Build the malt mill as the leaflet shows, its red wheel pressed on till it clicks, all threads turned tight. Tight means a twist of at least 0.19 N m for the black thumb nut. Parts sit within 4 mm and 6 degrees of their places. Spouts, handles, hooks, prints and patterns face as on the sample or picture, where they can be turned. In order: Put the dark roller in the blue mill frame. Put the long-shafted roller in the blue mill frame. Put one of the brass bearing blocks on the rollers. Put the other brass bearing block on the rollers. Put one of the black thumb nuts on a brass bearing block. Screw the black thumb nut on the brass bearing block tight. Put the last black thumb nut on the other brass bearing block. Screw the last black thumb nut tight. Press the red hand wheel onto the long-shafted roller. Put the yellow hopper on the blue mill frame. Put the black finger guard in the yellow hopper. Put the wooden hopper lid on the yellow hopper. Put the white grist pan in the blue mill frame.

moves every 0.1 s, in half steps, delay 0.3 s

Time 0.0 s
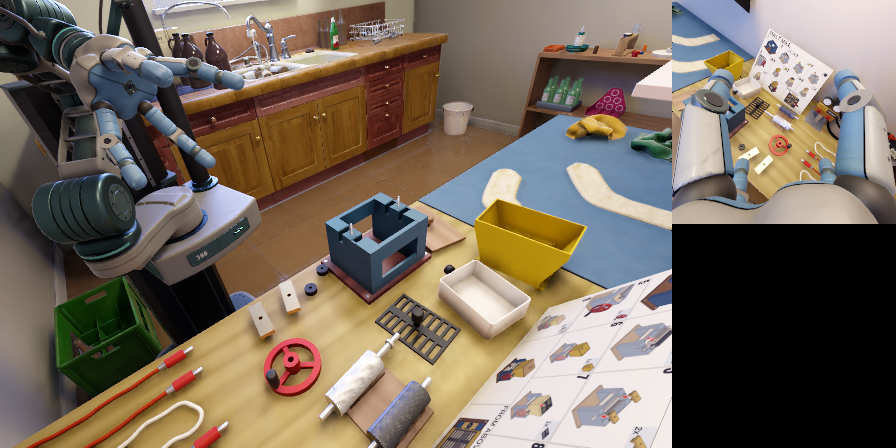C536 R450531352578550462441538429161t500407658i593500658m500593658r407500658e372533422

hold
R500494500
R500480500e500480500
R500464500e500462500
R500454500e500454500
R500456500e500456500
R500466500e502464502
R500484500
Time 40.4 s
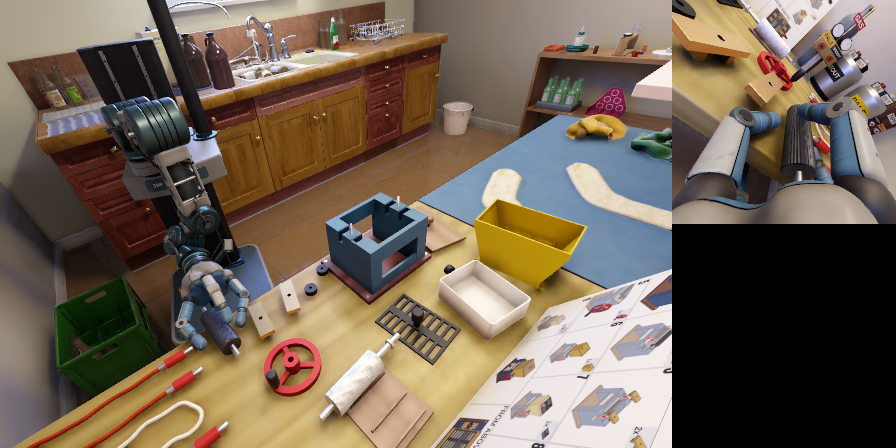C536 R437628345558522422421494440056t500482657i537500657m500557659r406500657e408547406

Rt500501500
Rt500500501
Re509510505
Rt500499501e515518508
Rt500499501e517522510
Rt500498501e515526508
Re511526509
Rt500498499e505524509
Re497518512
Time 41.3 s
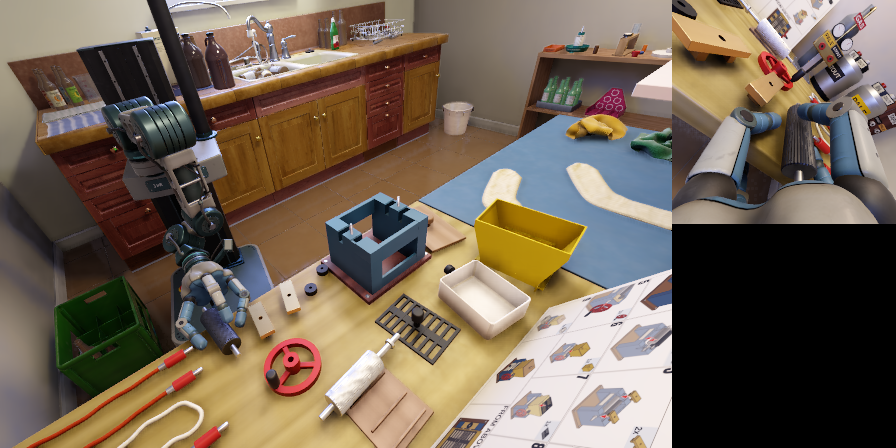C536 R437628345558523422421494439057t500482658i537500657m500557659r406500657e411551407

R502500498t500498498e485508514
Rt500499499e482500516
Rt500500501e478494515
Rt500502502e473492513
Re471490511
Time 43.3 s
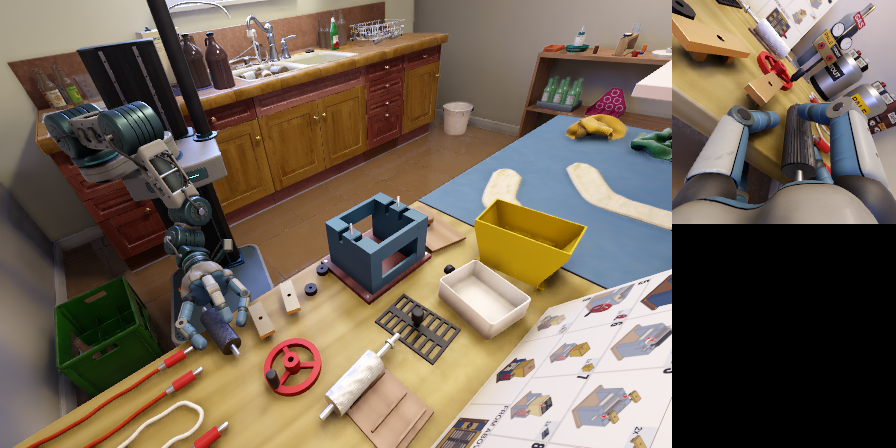C536 R437628345558523422420495440058t500481659i537500657m500557659r406500657e385550419

R472476535t500498498m500500499
R461476549t500496499e430482558
R448476556503500506500
R429472563510498513500
R428482559517496522500
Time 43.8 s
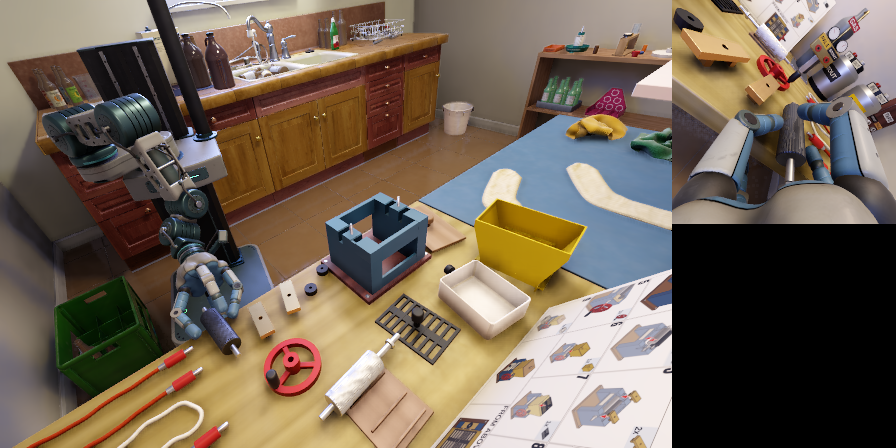C536 R432624351558523422421495439054t500485658i537500657m500557658r406500657e378546426

R423484549519496528500
R418484542522496530500
R422488539524494531500
R424490541524494531500
R424488543526494529500e417420510
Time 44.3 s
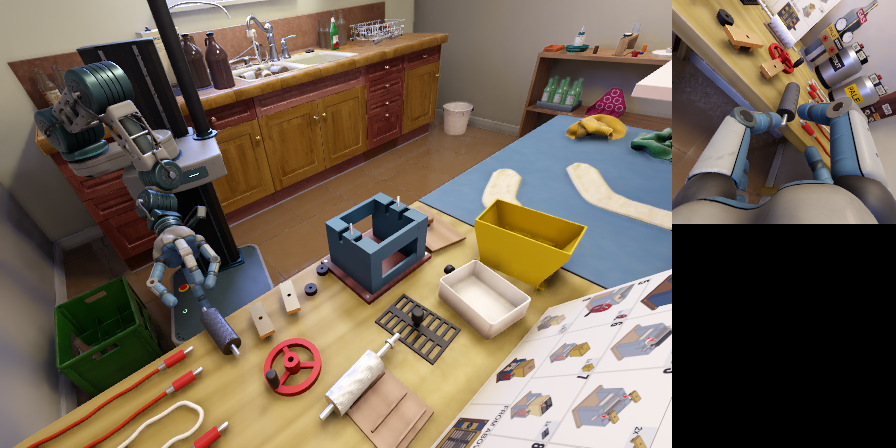C536 R413618366554541427423489437056t500482658i537500657m500557658r406500657e366523432

R424488543526492529500e400436526
R422488543526490529500e395444536
R424486543526490529500e408456541
R426486541528490529500e418468542
R424488539528490529500e428470539
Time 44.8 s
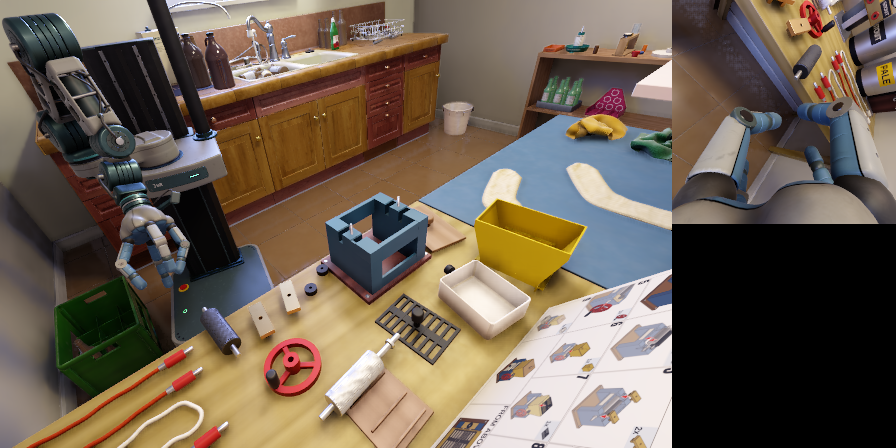C536 R393616377543568441431483430056t500482658i537500657m500557658r406500657e344504437

R422488541527488527500
R426490541527488527500
R426488539527490525500
R424488539527490525500
R424490539529488525500
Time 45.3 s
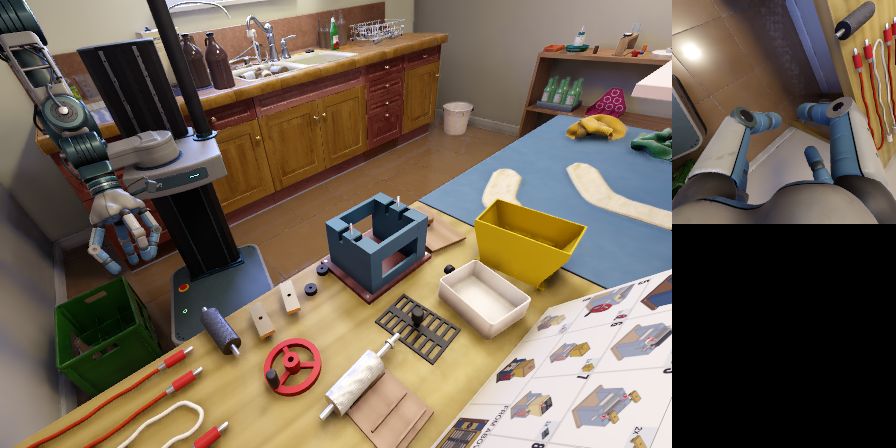C536 R372613389528588462442484420056t500482658i537500657m500557658r406500657e327496447

R428490537529488525500
R435490534525490521500
R445492529520492518500
R454494523518494514500
R468496516515494510500
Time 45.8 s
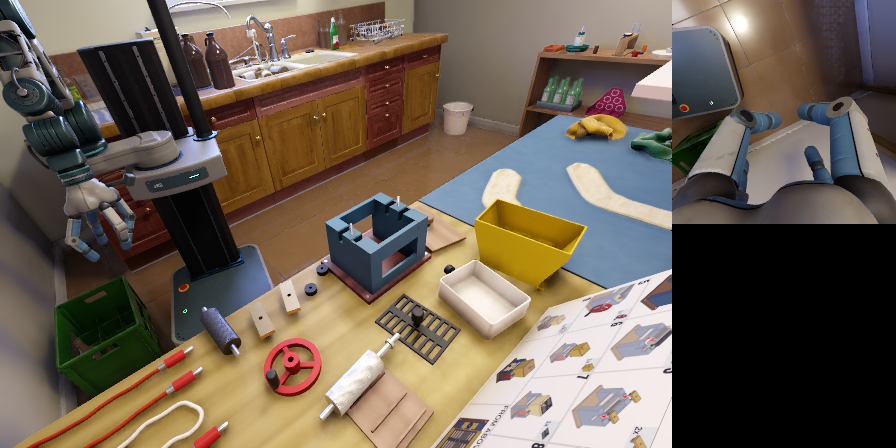C536 R353611400510599487453493412056t500482658i537500657m500557658r406500657e320494452

R477498511511496509500
R487498508
R494498503
hold
hold
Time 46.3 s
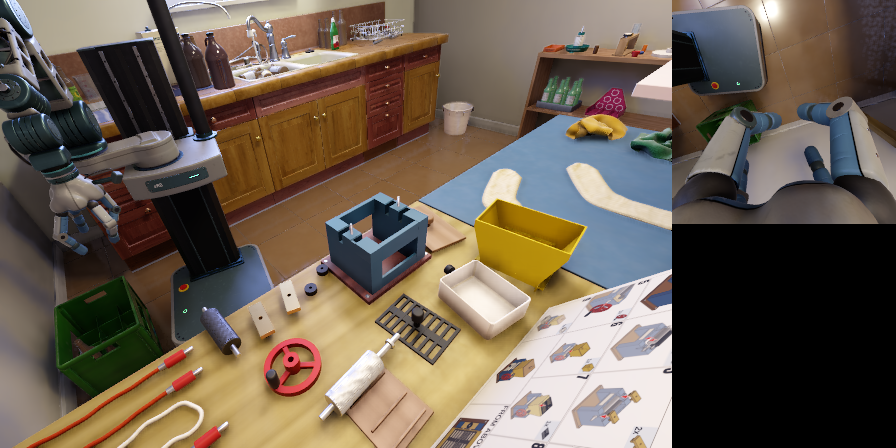C536 R343610406501600500458500409056t500482658i537500657m500557658r406500657e318494452

hold
hold
B505500503
B515500509
B526500517
B535501524
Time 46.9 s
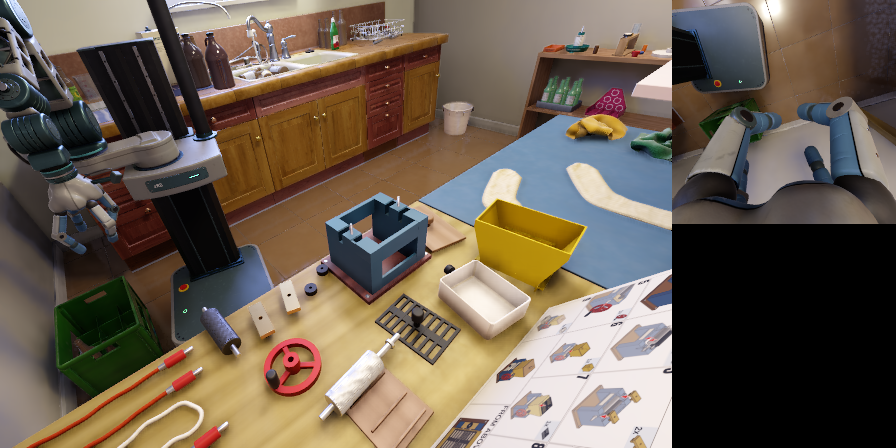C536 R343609406500600500458500409056t500482658i537500657m500557658r406500657e319494451

B544501530
B552502533
R504502498 B558502536
B562502539
B565502540
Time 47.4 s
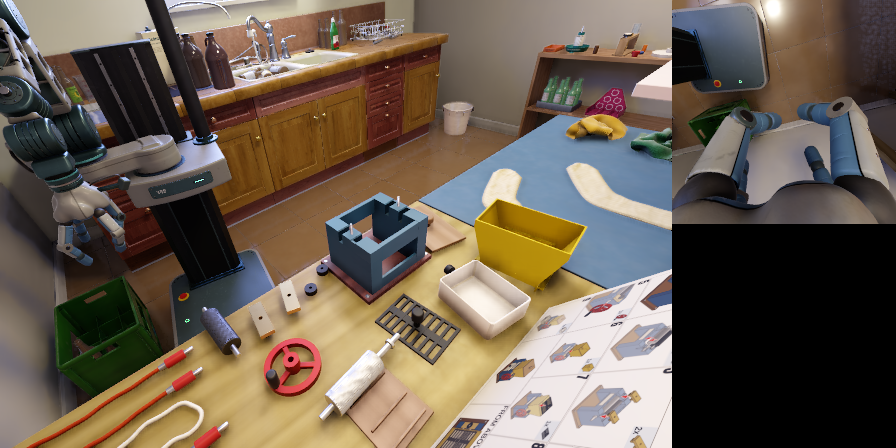C536 R361609388500600500466500406056t500482658i537500657m500557658r406500657e333494431

B567503542
B567503542
B564503540
B560502536
B555502533
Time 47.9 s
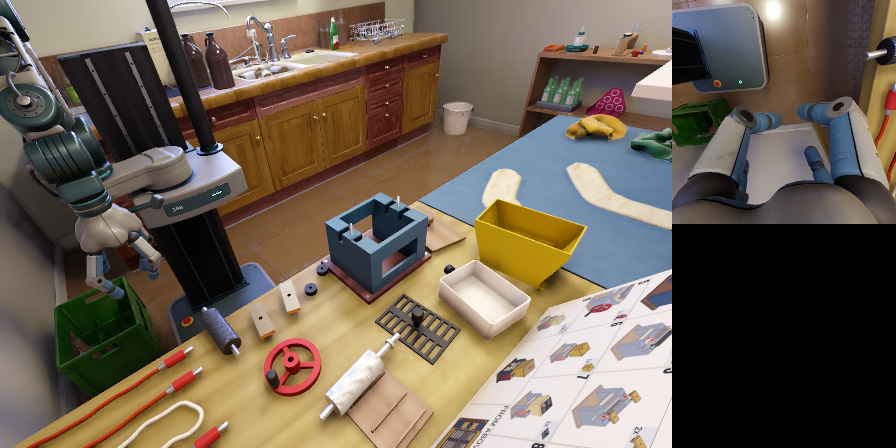C536 R397610361500600500482500402056t500482658i537500657m500557658r406500657e362494400

B549502530
B541501526
B531501518
R496498500500500500500 B521501512
B510501507
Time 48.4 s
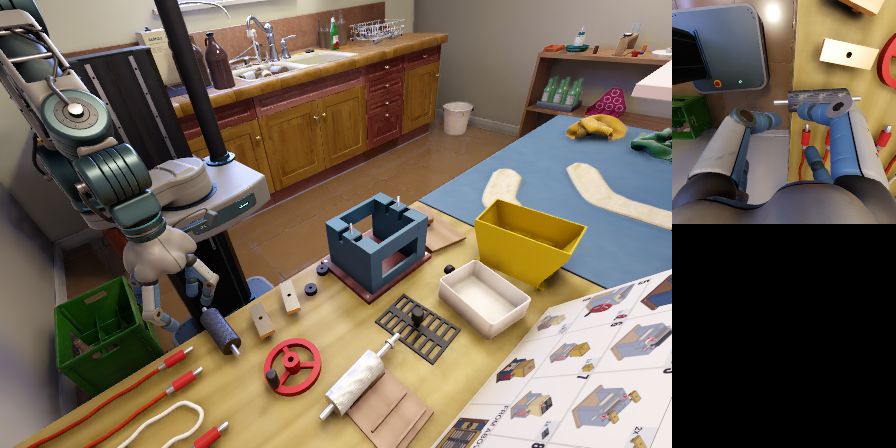C536 R426610346500600500494500400056t500482658i537500657m500557658r406500657e389494378

hold
hold
hold
hold
Rt500483501i508500500m500487500r531500504 B500500500
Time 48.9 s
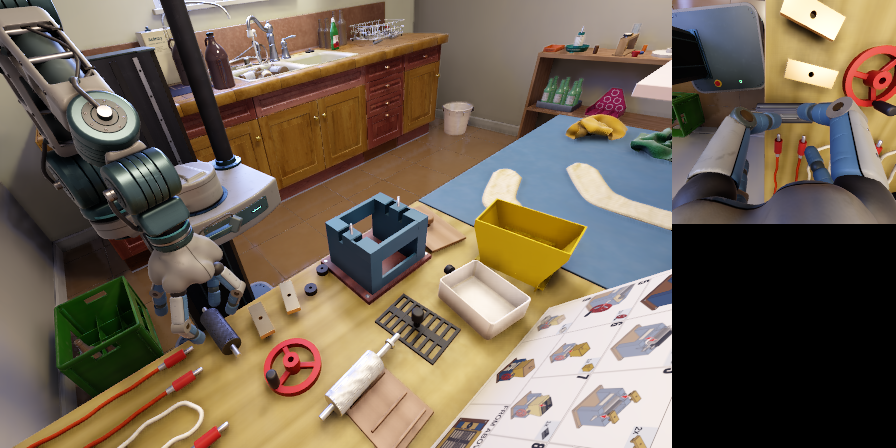C536 R434609342500600500496500400056t500482658i537500657m500557658r406500657e394494374

Rt500474500r549500500
Rt500476499
hold
R500502500
R500510498
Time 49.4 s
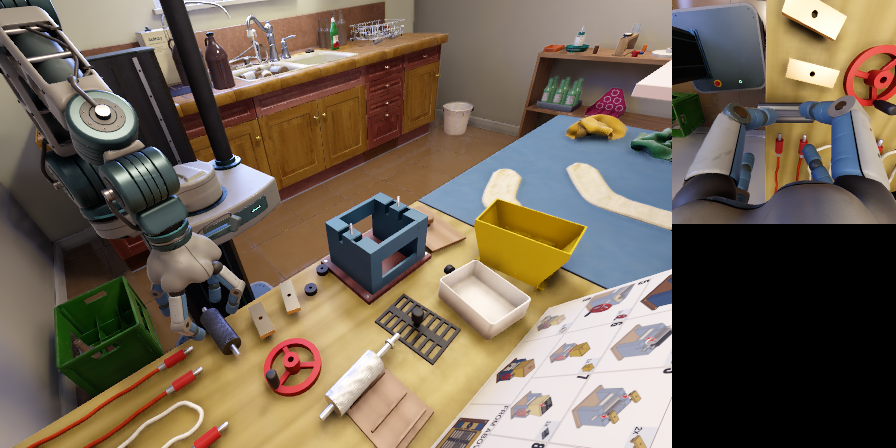C536 R434609342500600500497500400065t500464658i543500658m500547658r439500661e394494374

R500520498
R498532498
R498540496
R498544496
R500544498
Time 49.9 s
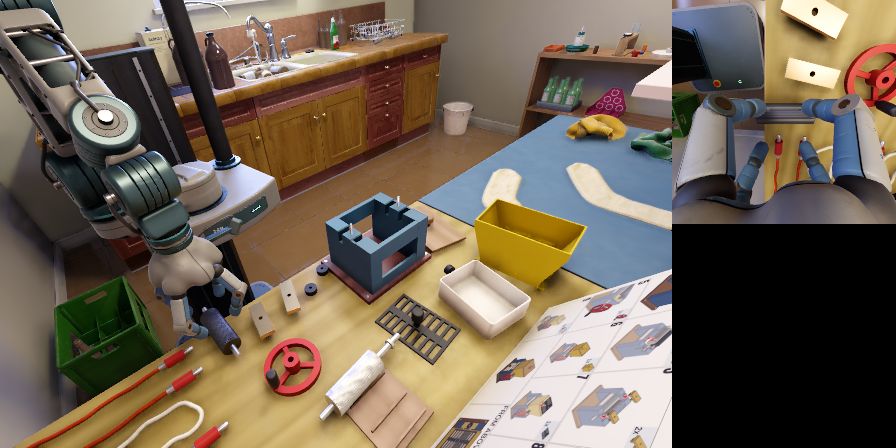C536 R434613341500600500497500400071t500455657i545500658m500545658r455500658e397495372

R500538500
R500530500
R500520500
R500512500
hold
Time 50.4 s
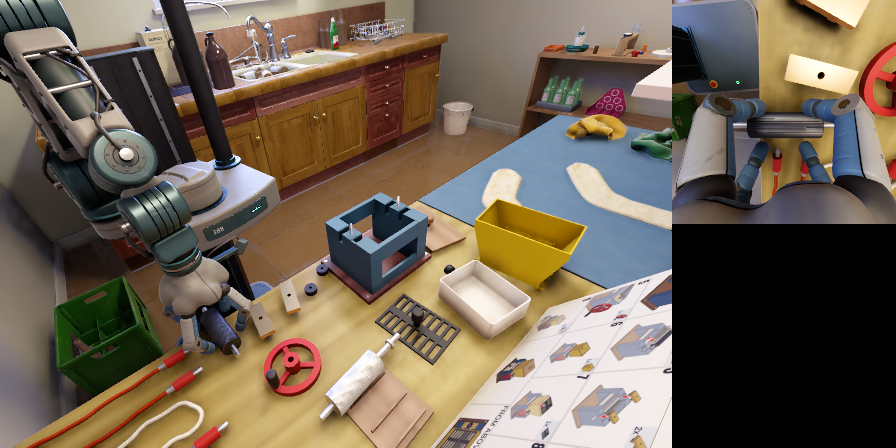C536 R434623341500600500497500400071t500455657i545500658m500545658r455500658e404498366

hold
Rt500501500i499500500m500498499r501500500
Rt500504500i495500500m500494499r505500500
Rm500494500
Rt500504500i495500500r505500500
Rt500504500i495500500m500496500r505500500
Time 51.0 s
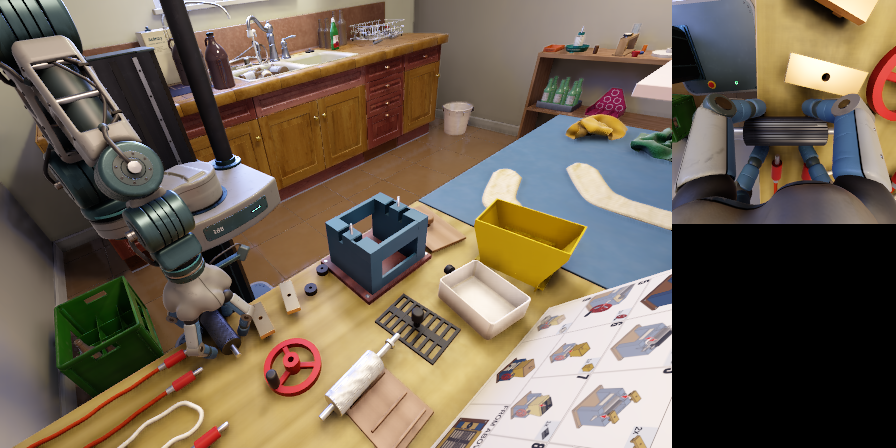C536 R434625341500600500497500400066t500457657i543500658m500542657r457500658e405499365

Rt500504500i495500500m500495500r505500500
Rt500501500i499500500m500495500r505500500
Ri498500500m500499500r501500500
Rt500513495i479500492m500480492r520500492
Rt500526489i461500481m500463481r537500482
Rt500532484i452500471m500454471r546500472
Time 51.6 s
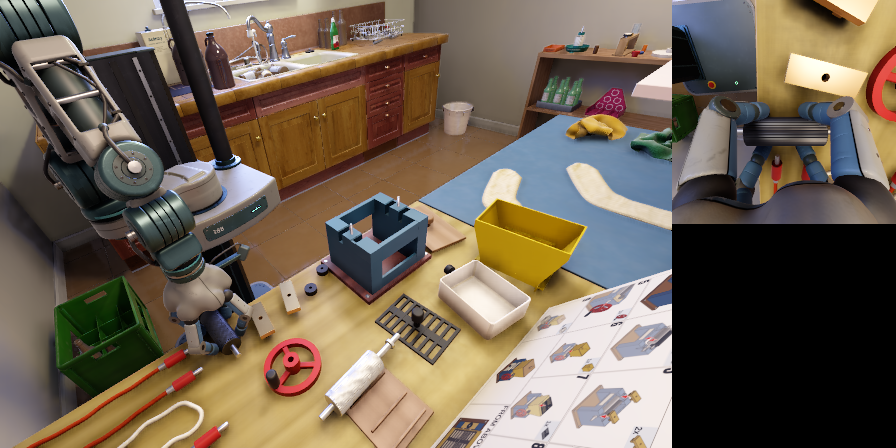C536 R434625341500600500497500400058t500461657i539500658m500537658r463500658e405499365

R502496500t500530486i454500473m500455473
R502490498r544500473
R504484498
R504476496
R504474498
R504466496
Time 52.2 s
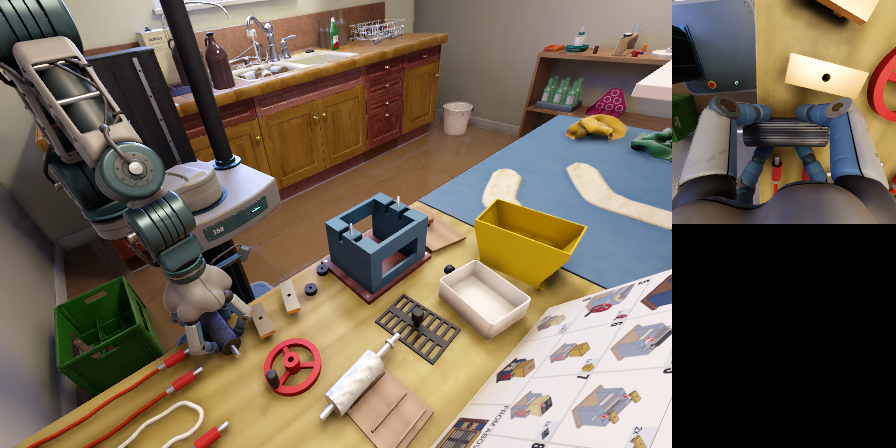C536 R434625341500600500497500400051t500464655i535500657m500534657r466500657e404499365

R502470498
R502478498
R500488500
hold
R500492500
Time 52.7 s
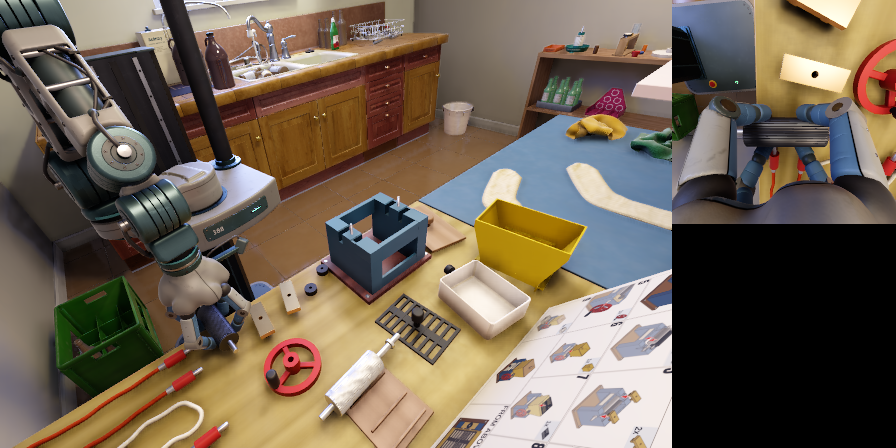C536 R434620340500600500497500400051t500464655i535500657m500534657r466500657e401497368

hold
hold
R502486502
R504474502
R518460500498504498500
R532450498496510496500
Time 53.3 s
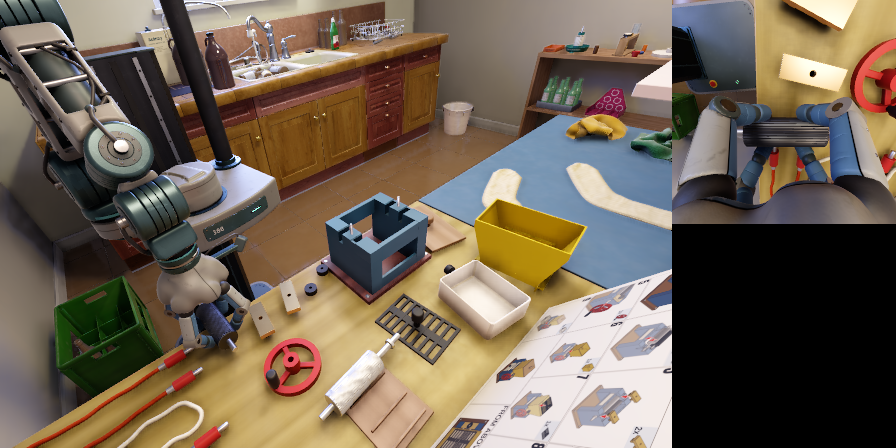C536 R435619340500600500497500400051t500464655i535500657m500534657r466500657e401496369

R548444496491518495500
R554442496489526491500
R556442498489532489500
R556442496488534487500
R558444499490534487500
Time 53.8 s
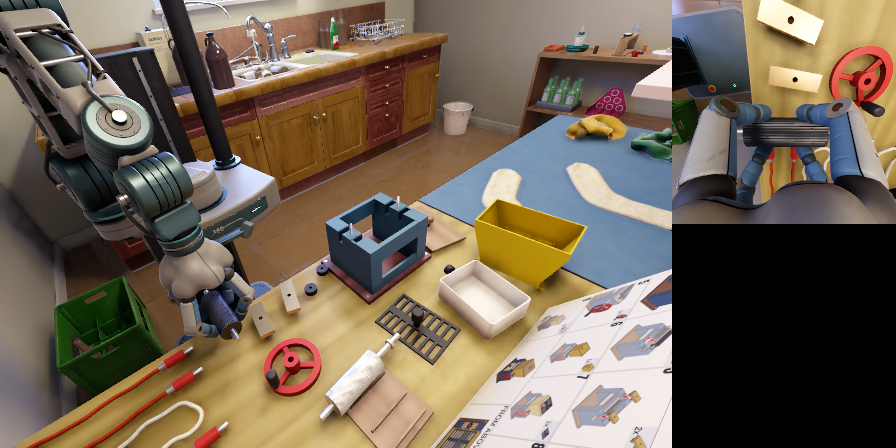C536 R442608339502600496487496401051t500464655i535500657m500534657r466500657e398494374

R559446501490534487500
R563450505492534485500
R566454511496534484500
R568460514500534484500
R571464518500534484500t500528488m500456473
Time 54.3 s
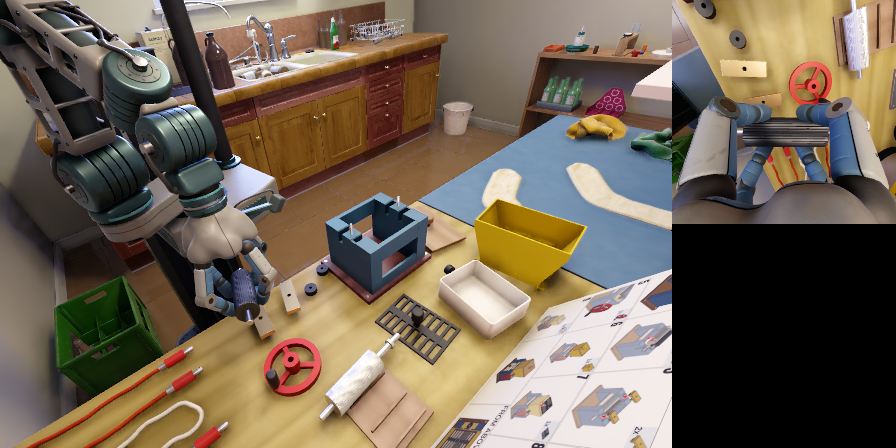C536 R458595338510598484456490411051t500464655i535500657m500534657r466500657e398492377

R573470522502536486500
R574474528506534485500
R574482530509534487500
R572486534509534489500
R575488536509536491500
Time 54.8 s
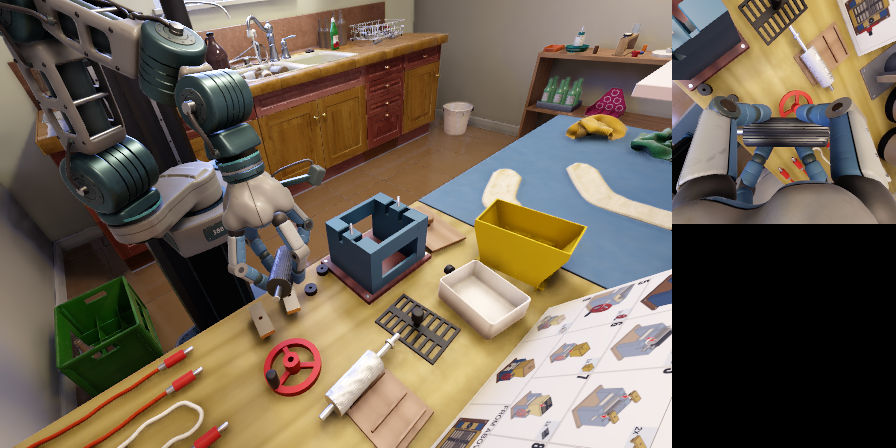C536 R477587342518596480429499430051t500464656i535500657m500534657r466500657e405492377

R575492538509536491500
R573494540511536493500e558518499
R571494542509536493500e559520503
R568494545507536495500e564512511
R570496548507536495500e564512513
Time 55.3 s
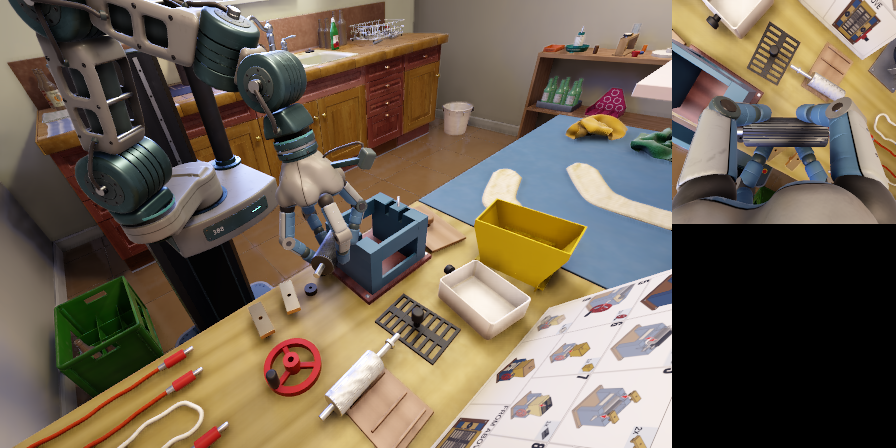C536 R499585352520597483409512460051t500464656i535500657m500534657r466500657e420495376

R567500555505536495500e565514519
R553500556504536496500
R532500553502528496500
R515502545500518498500
R502500536500514498500
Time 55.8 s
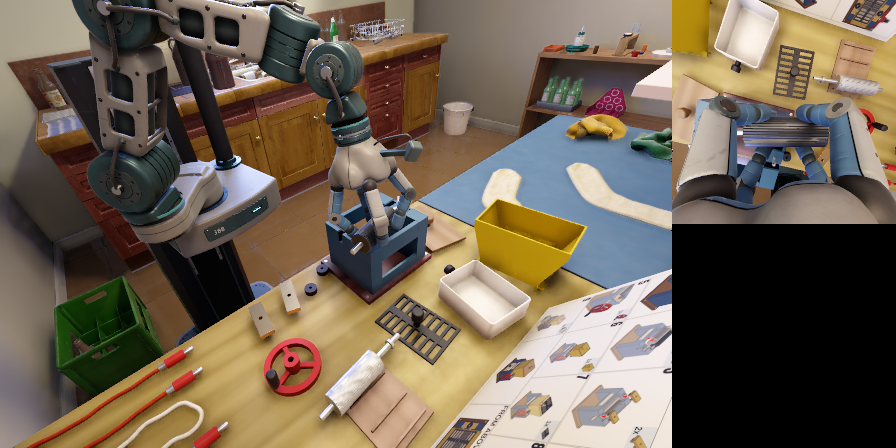C536 R515586363518597483402516490051t500465656i535500657m500534657r466500657e437499380

R498500534500512498500
R497506543500510498500e483576530
R487512548500508498500e481584541
R487514544e486552534
R499508528500500498500e494520519
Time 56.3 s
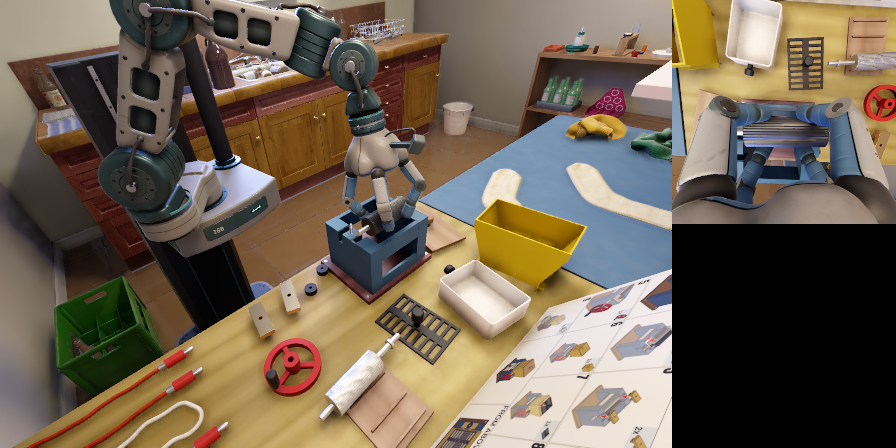C536 R519588374516597480402518506051t500465656i535500657m500534657r466500657e440505385

R501504508
hold
hold
hold
hold
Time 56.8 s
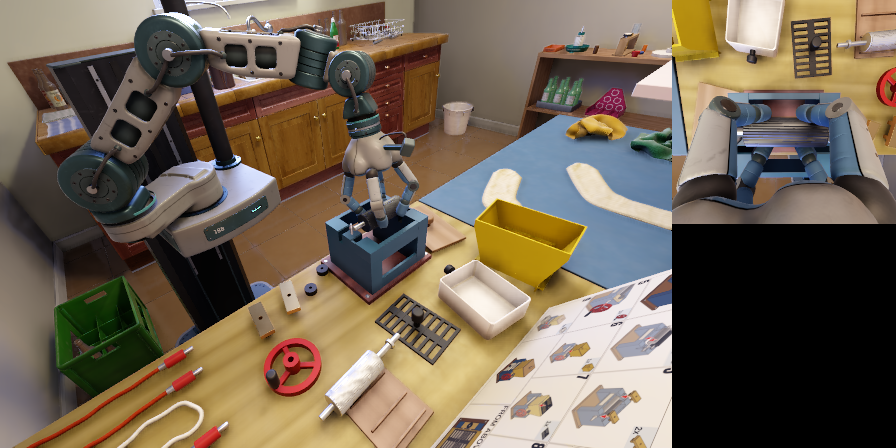C536 R517592381516597479402518509051t500465656i535500657m500534657r466500657e438513390

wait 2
R500494500
R500498500
R502502500502500500500
R502504500e504514502
R500506498e498514502
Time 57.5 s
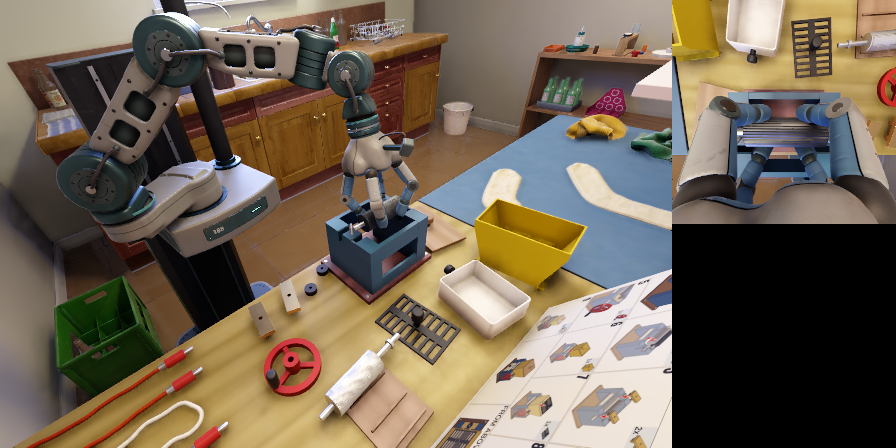C536 R517593381516597480402518509051t500465656i535500657m500534657r466500657e438513390

R498506500e502512504
R498504500e502510504
R498504502
R498506500
R498504502
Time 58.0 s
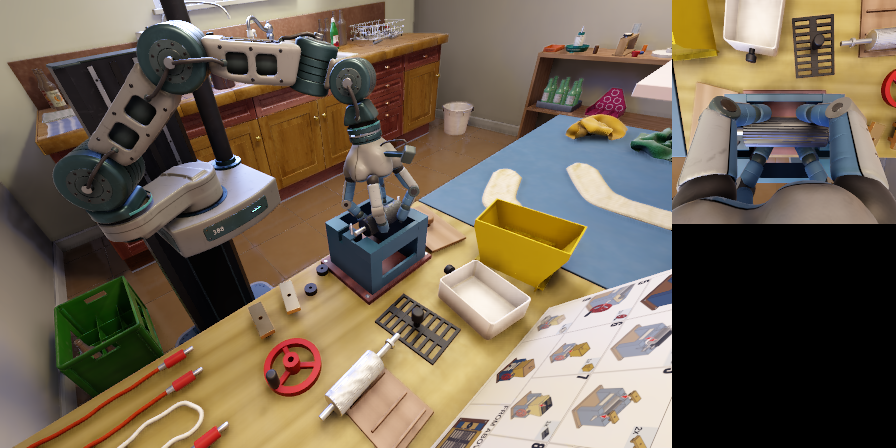C536 R518596381516597480402518509051t500465656i535500657m500534657r466500657e438517390

R498504500
R498504502e500510504
R498506500e501518506
R500506500t500527489i456500473m500455472r544500472e500514504
R498504500
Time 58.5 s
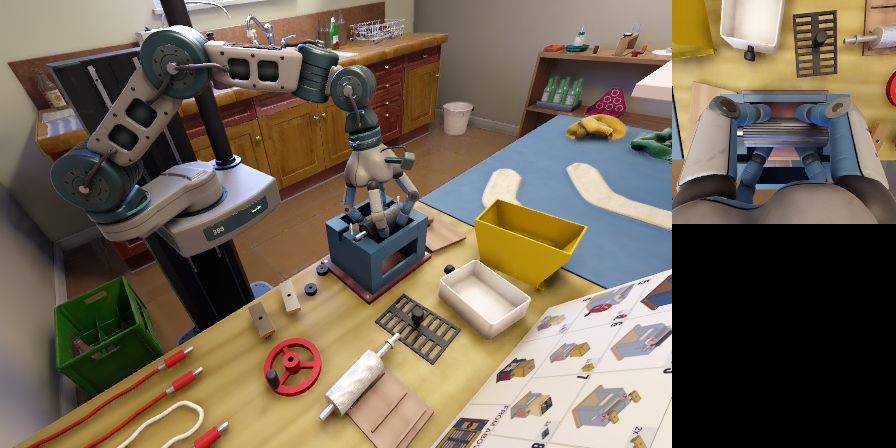C536 R517599381516597480402518509051t500465656i535500657m500534657r466500657e438518391

R498504500
R498506500
R500506500
R500504500e502512504
R498504500
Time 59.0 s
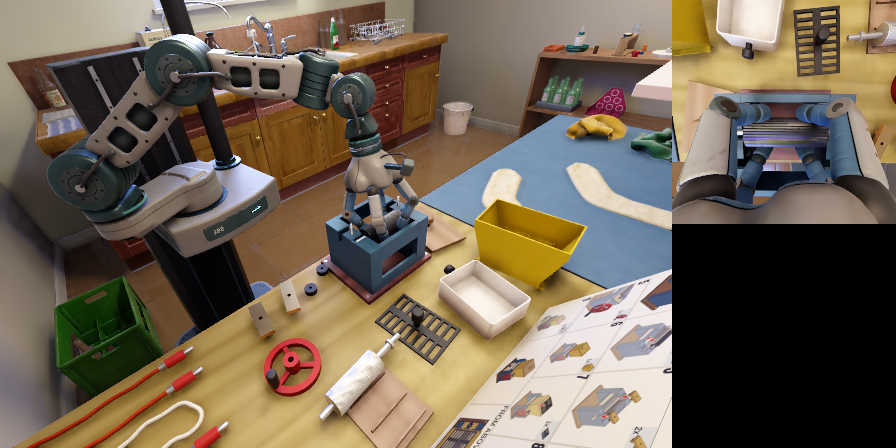C536 R517602381516597480402518509051t500464656i535500657m500534657r466500657e438521391

R498506500
R500506500
hold
R500494500500500500500
hold
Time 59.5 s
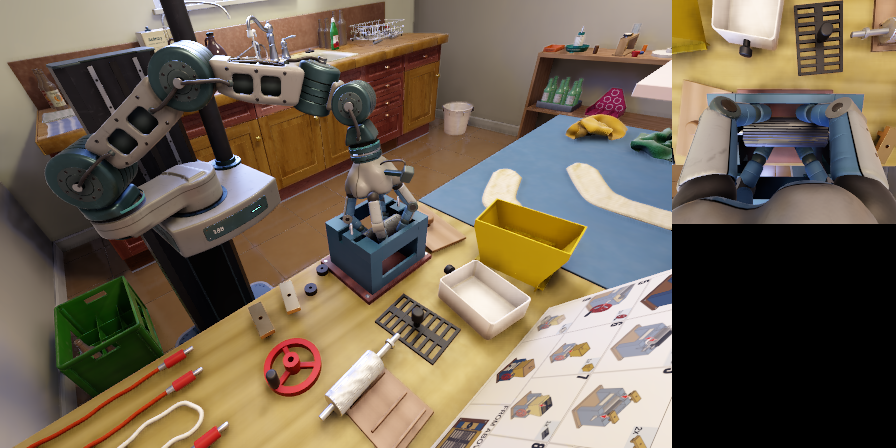C536 R517604381517597481402519509051t500465656i535500657m500534657r466500657e438523392

hold
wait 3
R500494500498502500500t500526489i457500474m500457474r542500474
R500498500t500513496i477500491m500477491r522500491
Rt500499500i501500500m500501500r499500500
R500496500t500498500i502500500m500502500r498500500
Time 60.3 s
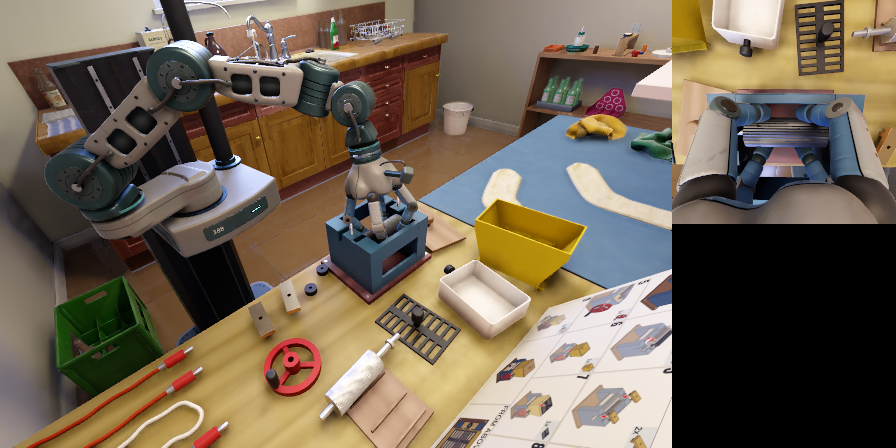C536 R517604381517597481402519509051t500465656i535500657m500534657r466500656e438523392

R500496500t500496500i504500500m500504500r496500500
R498490502t500493501i507500500m500508500r492500500
R496482504t500492501i509500500m500509500r490500500
R493468507500500502500t500495501m500508500r491500500
R493456505i503500500m500503500r496500500
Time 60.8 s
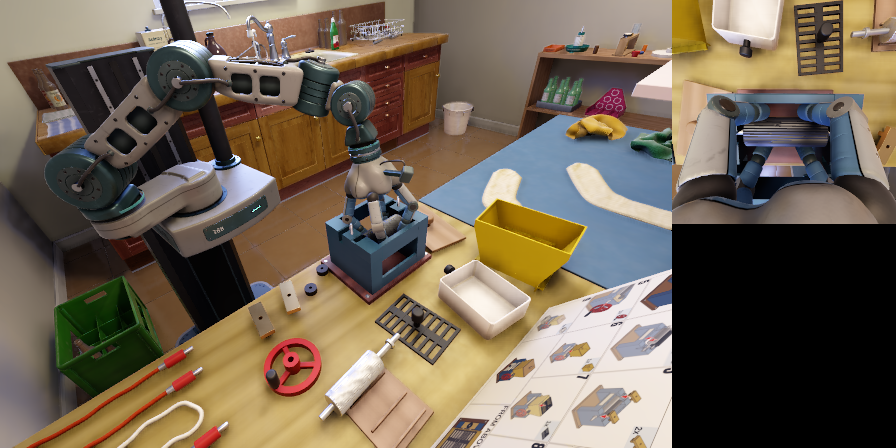C536 R517604381517597481402519509058t500461656i538500657m500538657r463500657e438522392

R502444484500500500500r499500500
R513442458502498496500t500501500i499500500m500499500r502500500
R526454431503498494500
R532468414503496490500e507506457
R531478406501496488500e501514458
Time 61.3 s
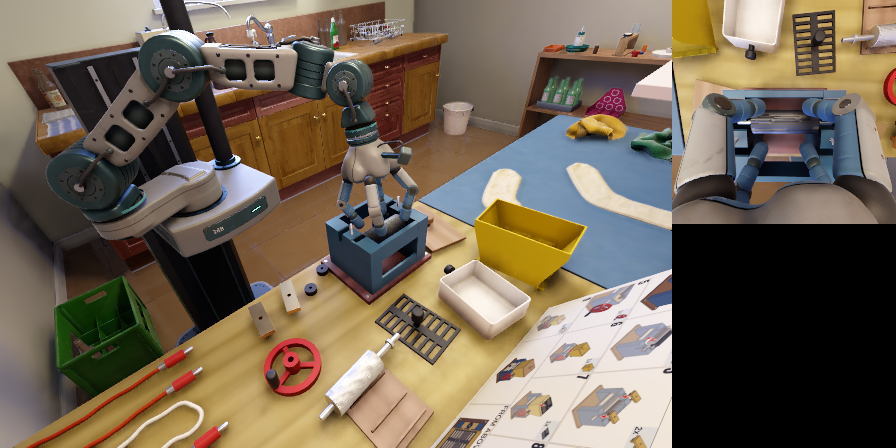C536 R517593379518597481402519509072t500455657i545500657m500546657r454500657e436518390

R521482401499496488500
R506486397497496492500
R494492398495496495500
R481500402494496499500
R467510405492498503500
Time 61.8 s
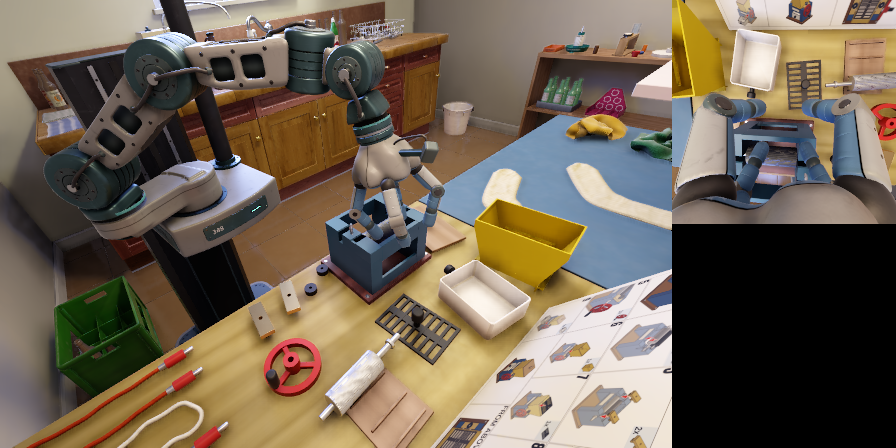C536 R524585356526595482404528505071t500455657i545500657m500545657r455500657e437519378

R456526413495498507500
R449540421497498508500
R442550432499498510500e479520474
R441556440501498510500e481522474
R442556448503496510500
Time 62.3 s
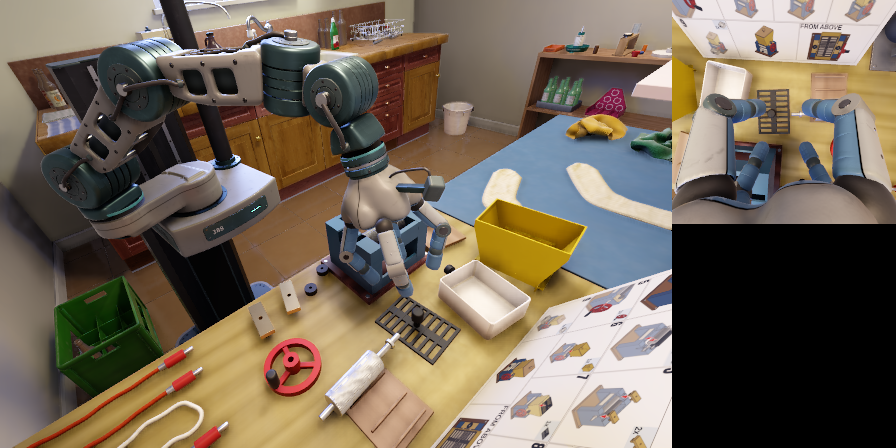C536 R516588331525595479403526501071t500455657i545500657m500545657r455500657e433520369

R445554456503496508500
R454546465503498506500
R465536476
R478524484502500502500
R485514492
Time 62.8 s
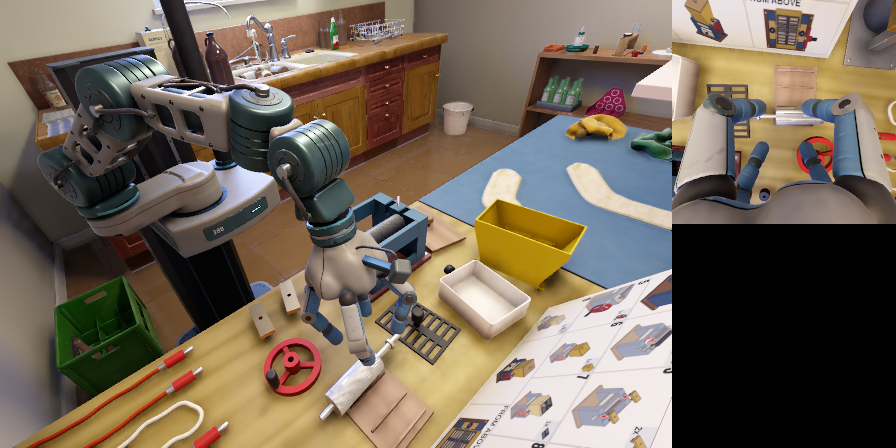C536 R500604316517597481401517499071t500455657i545500657m500545657r455500657e428524363

R493506495
hold
hold
hold
R502514500
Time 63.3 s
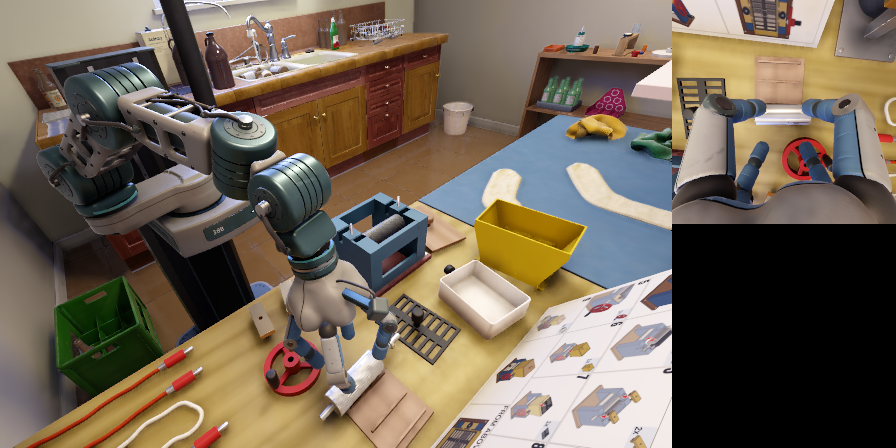C536 R496607314516597482401516499071t500455657i545500657m500545657r455500657e426525361

R504532500
R504548498502502498500
R505554495
R504552496e511530491
R504542498e507526495
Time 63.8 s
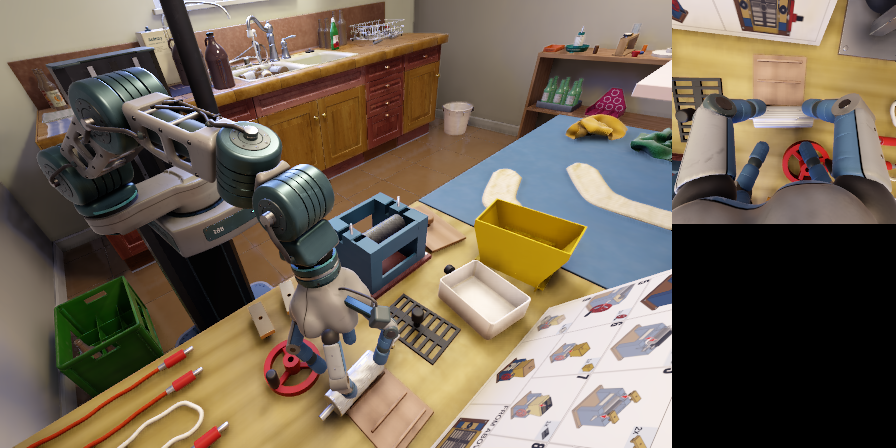C536 R497615313517597483401517500071t500455657i545500657m500545657r455500657e427528360

R502528498e504520498
R502516498
R502508500
hold
hold
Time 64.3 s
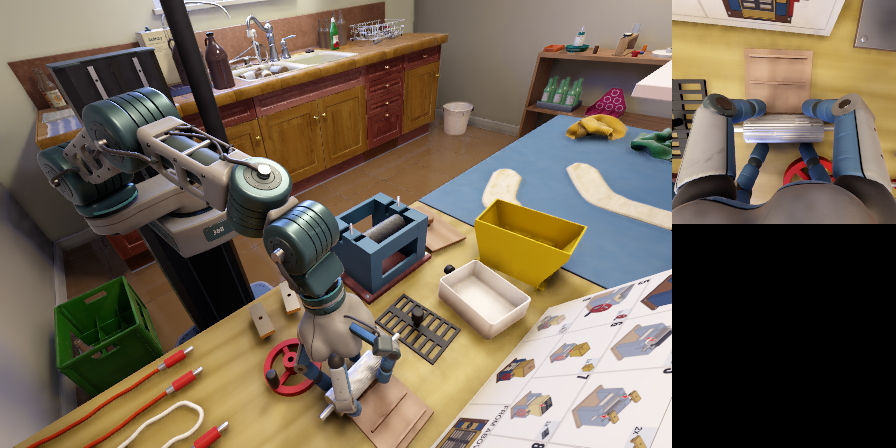C536 R498623313517597483402517500071t500455657i545500657m500545657r455500657e429534359

Rt500505500i495500500m500495500r504500500
hold
Rr504500500
Rt500504500i495500500m500495500r504500500
Rt500504500i495500500r504500500
Rt500504500m500496500r504500500
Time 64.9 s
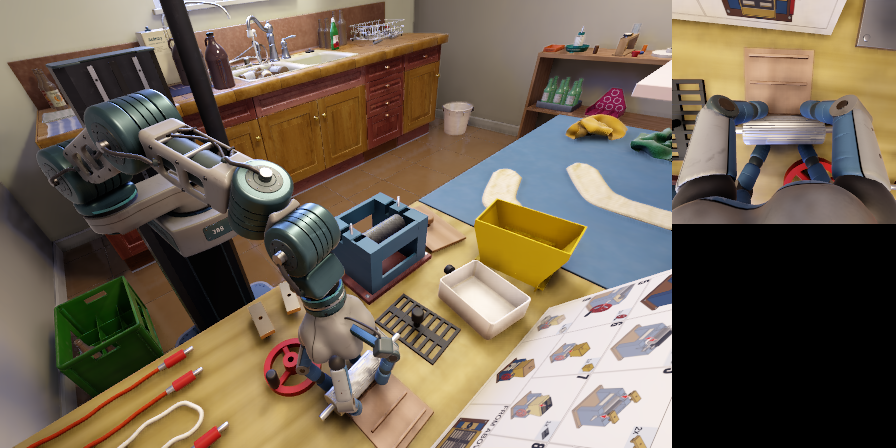C536 R498623313517597483402517500061t500461657i540500657m500541657r460500657e429534359

Rt500499500i501500500m500495500r499500500
Rr499500500
Rt500507498i490500497m500491497r510500497
Rt500521493i470500488m500474489r529500489
Rt500531486i455500476m500459477r543500477
Rt500532484i453500472m500455473r545500473
Ri455500473
R500490500t500530485r544500474
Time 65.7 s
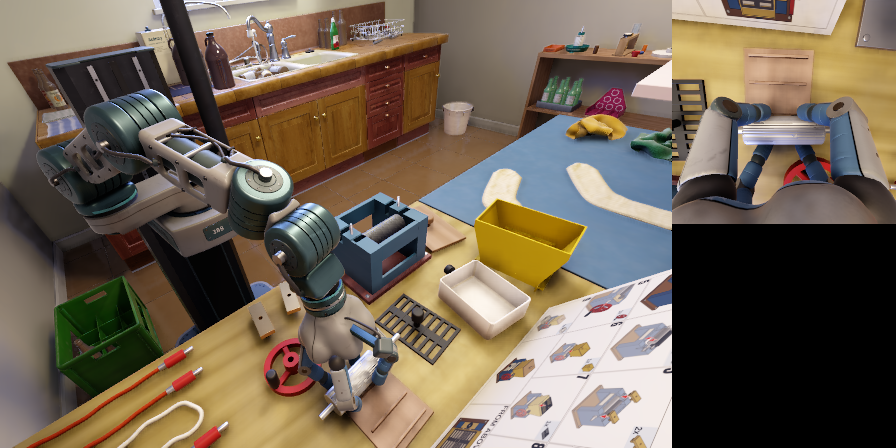C536 R498623313517597483401517500052t500465656i535500657m500536657r465500657e429534359

R500480500
R502458502500498500500m500456474
R503438508498494500500
R502428518496482500500
R501434524494472503500
R503446522493468505500
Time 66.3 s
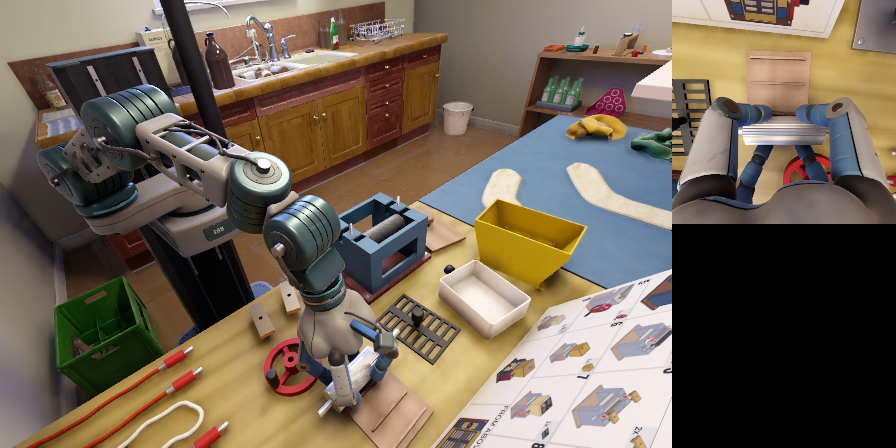C536 R498615314517597483401516497051t500466656i534500657m500535657r465500656e429530360

R505458524491464505500
R505462522491464505500
R501460522493464505500
R503462522493464505500e492486515
R503462522493464505500
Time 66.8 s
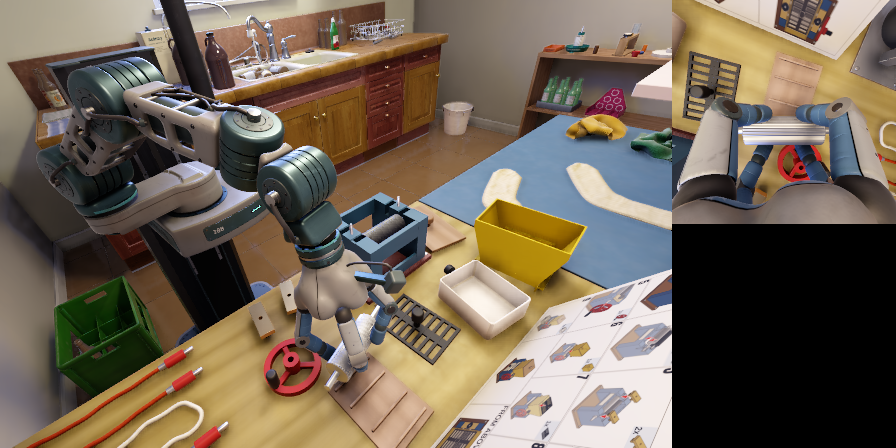C536 R499605319518596481406512468051t500466656i534500657m500535657r465500656e426523364

R503462522491466505500
R502460520491466505500
R503464524493464507500
R503464526493464505500
R503464526493464505500
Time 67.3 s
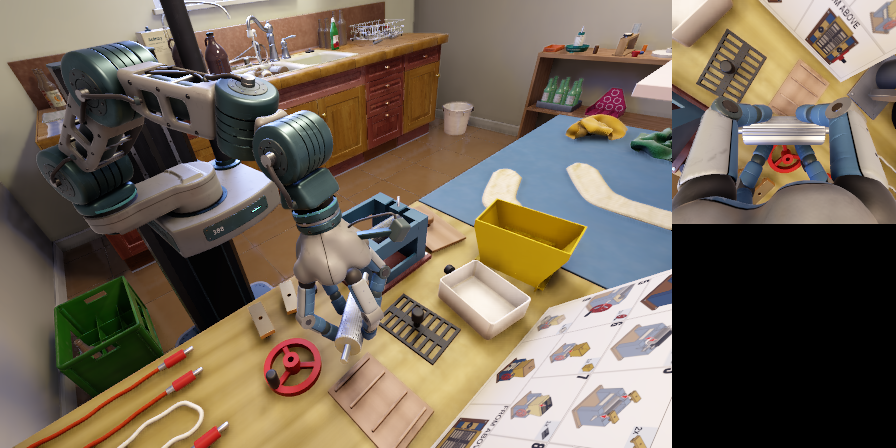C536 R500596325520596480423502436051t500466656i534500657m500535657r465500656e424518369

R501466528493464505500
R503468530493464505500
R504470532493466505500
R504470532493466505500
R504472532493464507500
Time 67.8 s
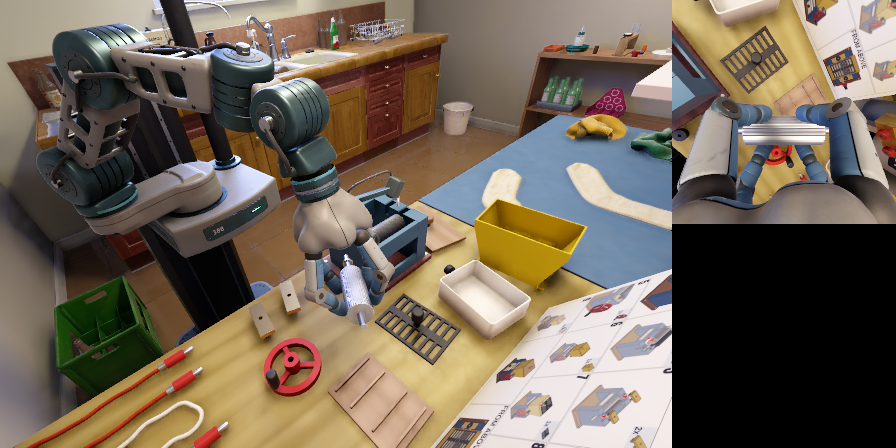C536 R501589331522595480445495416051t500466656i534500657m500535657r465500656e422513372

R504474534493464507500e500494514
R506476534493464505500
R504478536493466505500
R502480536493466507500
R504482538493464507500
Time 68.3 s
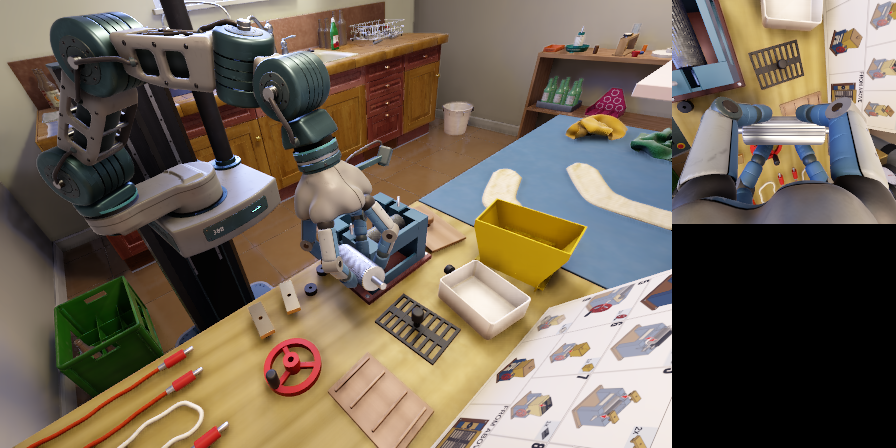C536 R503584340523595480476486404051t500466656i534500657m500535657r465500656e420511376

R504484538493464507500
R504484538495464507500
R504486538495466507500
R504488538493464507500
R506488538493464507500
